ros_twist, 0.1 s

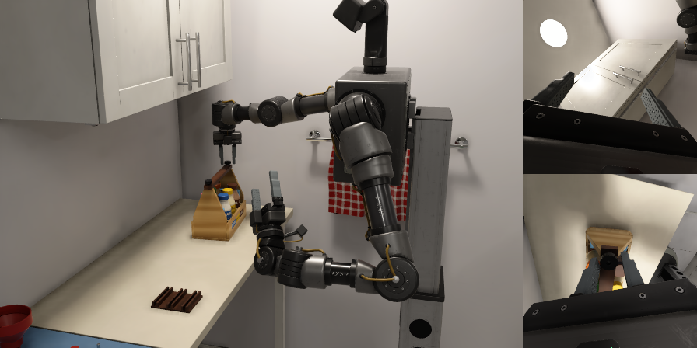R 657 -492 232, 0 0 -100, -92 -38 0, 36. L 302 240 379, 26 -59 77, 56 -55 -62, 110. Base. Camera -85 1626 824, 26 -92 -28, -96 -27 -1

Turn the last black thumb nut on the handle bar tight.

right_twist: {linear: {x: 0.000, y: -0.001, z: -0.004}, angular: {x: 0.03, y: -0.01, z: 0.14}}
right_gripper: {position: 0.036}
left_twist: {linear: {x: 0.000, y: 0.000, z: 0.000}, angular: {x: 0.00, y: 0.00, z: 0.00}}
left_gripper: {position: 0.110}
cmd_vel: {linear: {x: 0.000, y: 0.000}, angular: {z: 0.00}}
